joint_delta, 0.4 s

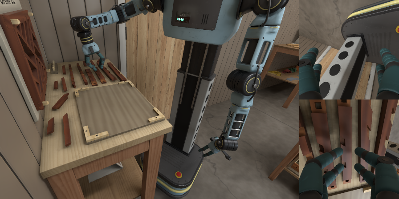R joints -38 69 27 112 -103 95 37, 289 -441 925, -21 10 -97, -88 41 23, 21, tips 19 -19 131, 19 18 131, -19 18 131, -19 -18 131. L joints 4 8 -38 6 -110 47 -49, 26 231 518, -51 -32 -80, 84 -37 -39, 112, tips 19 66 131, 19 -66 131, -19 -66 131, -19 66 131. Torso joints 778. Base. Camera 774 263 1220, -70 -48 -52, -59 80 6

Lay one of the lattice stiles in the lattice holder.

R431404548658338431563510t500495500i500505500m500505500r500495500 L500500500499500500500500t500500500r500500500 B500500500
